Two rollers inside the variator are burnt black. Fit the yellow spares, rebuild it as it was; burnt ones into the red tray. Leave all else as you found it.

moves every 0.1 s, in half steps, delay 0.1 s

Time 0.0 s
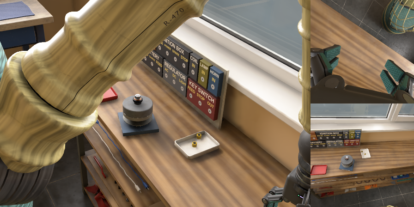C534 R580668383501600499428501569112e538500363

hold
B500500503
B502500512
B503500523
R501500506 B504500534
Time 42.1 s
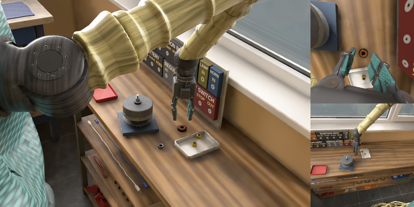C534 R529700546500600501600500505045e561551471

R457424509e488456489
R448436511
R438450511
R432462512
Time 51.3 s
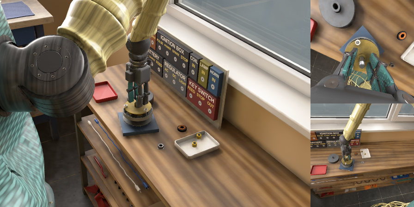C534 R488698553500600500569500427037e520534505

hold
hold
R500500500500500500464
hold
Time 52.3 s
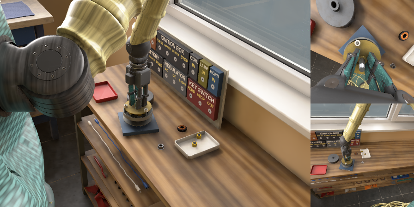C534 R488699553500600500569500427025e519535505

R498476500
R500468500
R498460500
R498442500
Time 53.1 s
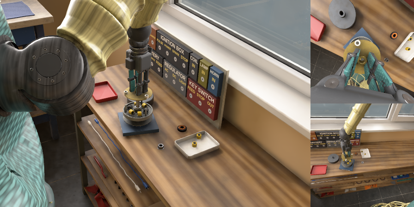C534 R490680551500600500569500427025e526522491

R584474440e573486418
R597484429e572490413
R602492424e566494414
R600500423
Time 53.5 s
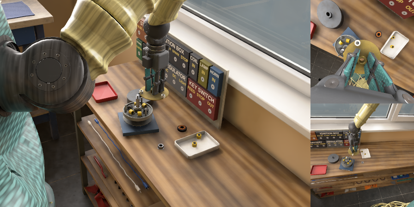C534 R510675538500600501569501427025e542519472

R600506423498500500500
R600512425
R600518427
R592524432e541516435
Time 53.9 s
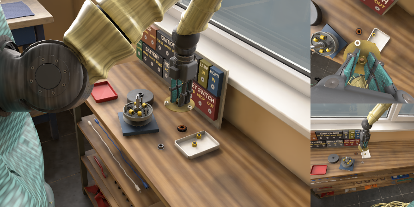C534 R532677522499600500569501427025e555521454

R583528438e537520444
R578534443
R573540448e516514485
R565546455e504512509
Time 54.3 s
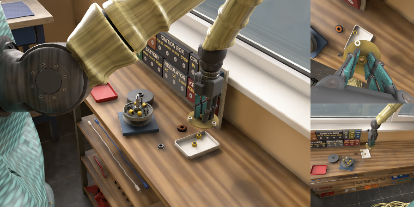C534 R550684508499600500568501427025e562526444

R555552461e510522510
R546558465
R540564468
R532574474
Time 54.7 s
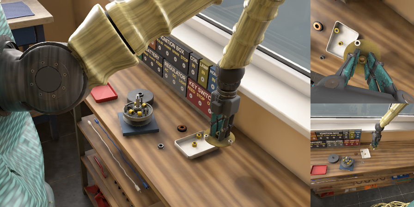C534 R561695501500600500568500427024e564531445

R525580481
R515578489e520564523
R508568493
R503546497
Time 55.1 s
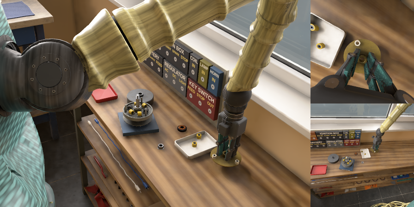C534 R567715497500600499568500427023e570548450

R498524500
R496508499
hold
hold
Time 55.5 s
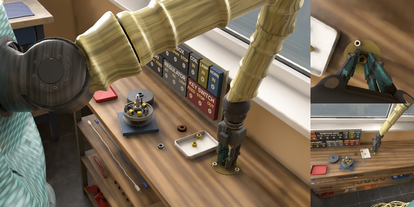C534 R568719496500600500569500427024e570550453

R496504499500500500513
hold
R500502500
R500492500
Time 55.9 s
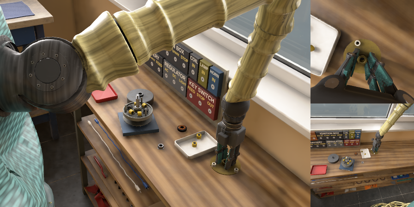C534 R567720496500600500569500427037e571550453

R498466502500502500500
R494436501500504500500
R489406504500510500500e484430462
R484392507500516500480e479422455
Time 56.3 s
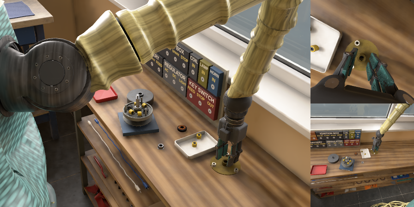C534 R568711497500600500567501426037e567539449

R477392511498516500500e478430458
R470400514498516500500e467430481
R461414520498518500500e458434503
R458428526498518500500e464450505
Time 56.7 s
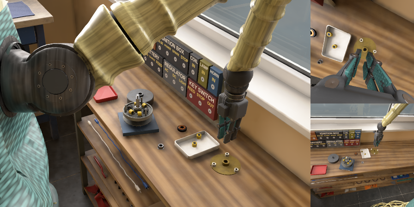C534 R564688499500600501557501418017e557520447

R452444531498518500500
R445456535500518500500
R442472541500518502500
R438486548500520502500
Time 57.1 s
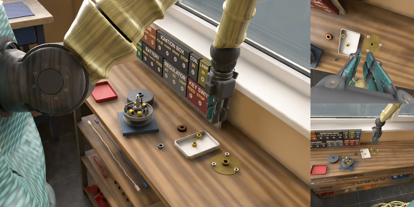C534 R551676506501600500545500411017e548512452

R429498556500524502500
R411500563500526500500
R395496568500528500500
R389492568500530500500
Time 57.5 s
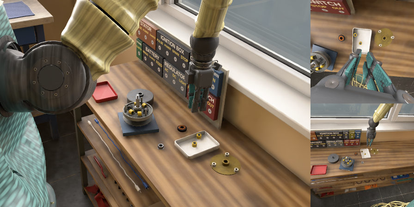C534 R535676519500600500527500404017e533508471

R389492570502530500500
R391496569502530500500
R397500570500530500500
R401502571500530502500
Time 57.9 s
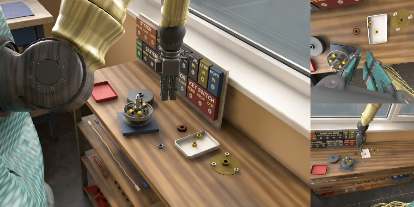C534 R513675532501600500508500400017e518507484

R401500571502528502500
R400498566502524500500
R410508558502520500500
R424524547502518500500
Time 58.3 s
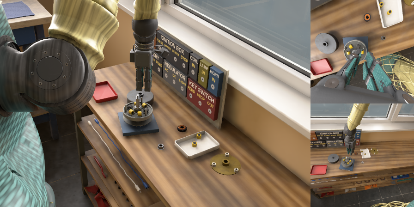C534 R488676548501600499485500401017e495509500

R447544538502514500500
R465560527500512500500
R478564516500512502500
R490556508502510500500
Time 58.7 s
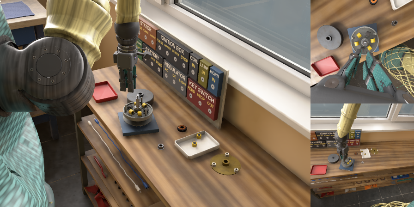C534 R477687556501600499474499403017e486519511

R498534502
hold
hold
R500498498
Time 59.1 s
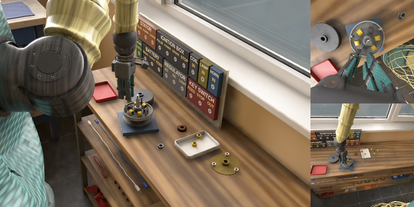C534 R476693556500600500471500404017e484523514

R500502498
R502516498
R502530498
R502532498
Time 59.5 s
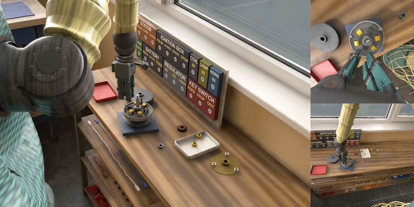C534 R477694556500600500471500404017e484524514

R500528500
R498524500
R498522498
R500512500
